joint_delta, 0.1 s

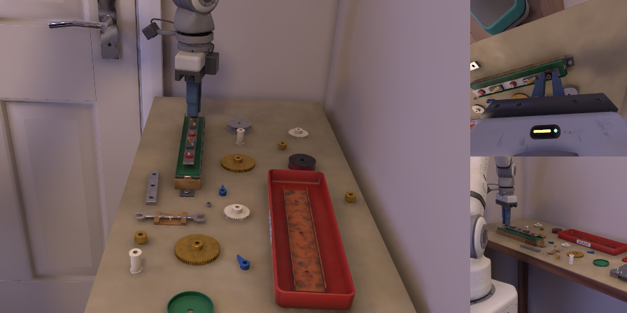R joints -24 30 99 0 51 -130, 555 226 60, 0 0 -100, 43 90 0, 13. Torso joints 435. Base. Camera 367 -687 444, 26 85 -47, 96 -27 5

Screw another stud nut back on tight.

R500500500500499655487 B500500500
